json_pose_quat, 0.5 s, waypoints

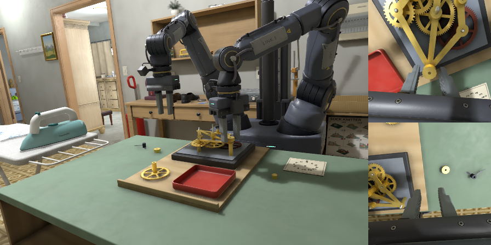R 455 -232 158, 0 0 -100, -1 -100 0, 30. L 482 17 92, 0 0 -100, -86 51 0, 34. Base. Camera 1162 298 311, -82 -53 -22, -53 85 -8
{"right": {"position": [0.455, -0.232, 0.158], "rotation": [0.000, -1.000, 0.005, -0.001], "gripper": 0.030}, "left": {"position": [0.482, 0.017, 0.092], "rotation": [0.000, 0.495, -0.869, 0.001], "gripper": 0.034}, "base": [0.000, 0.000, 0.000]}

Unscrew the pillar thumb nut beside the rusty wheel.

{"left": {"rotation": [0.000, 0.220, -0.975, 0.003]}}
